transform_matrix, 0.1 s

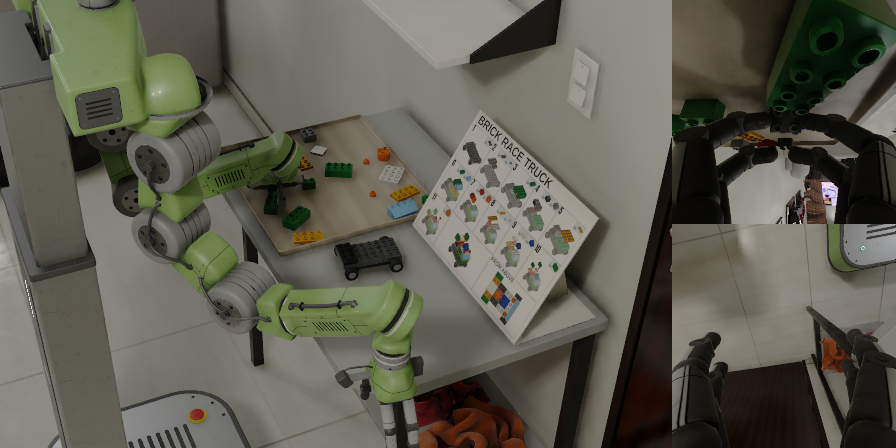R 311 -529 101, 0 0 -100, 14 99 0, 126, tips 18 -74 147, 18 74 147, -18 74 147, -18 -74 147. L 429 304 30, 17 67 -72, -97 25 0, 25, tips 18 22 131, 18 -19 131, -18 -13 128, -18 12 128. Base. Camera -258 -1593 1439, 32 73 -61, 91 -41 0
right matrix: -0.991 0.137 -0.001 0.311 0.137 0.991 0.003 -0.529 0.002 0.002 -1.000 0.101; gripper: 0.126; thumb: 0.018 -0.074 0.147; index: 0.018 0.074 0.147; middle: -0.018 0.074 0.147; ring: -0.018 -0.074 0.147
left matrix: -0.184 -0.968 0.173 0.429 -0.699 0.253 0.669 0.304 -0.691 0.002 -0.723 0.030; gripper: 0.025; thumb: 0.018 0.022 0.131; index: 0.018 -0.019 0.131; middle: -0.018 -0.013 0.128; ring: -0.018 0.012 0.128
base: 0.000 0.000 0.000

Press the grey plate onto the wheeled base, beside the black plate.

right matrix: -0.991 0.137 -0.002 0.312 0.137 0.991 0.003 -0.529 0.002 0.002 -1.000 0.101
left matrix: -0.184 -0.968 0.174 0.429 -0.699 0.253 0.669 0.304 -0.691 0.002 -0.723 0.033; gripper: 0.010; thumb: 0.018 0.019 0.129; index: 0.018 -0.013 0.128
